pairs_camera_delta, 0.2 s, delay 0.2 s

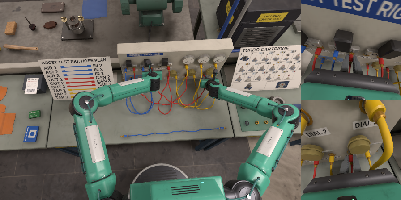R 359 -150 1339, -5 -45 89, 100 -7 3, 14. L 6 -178 1215, -3 -44 90, 100 -5 2, 13. Base. Camera 1270, 0 -37 -93

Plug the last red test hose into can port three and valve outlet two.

R: position x=-1 y=-9 z=+3 rotation rx=+0.3 ry=-0.1 rz=-0.2 grip=-13 | L: position x=-1 y=-9 z=+3 rotation rx=+0.4 ry=+0.0 rz=+0.0 grip=-13 | base forward=+0 left=+0 turn_left=+0.0
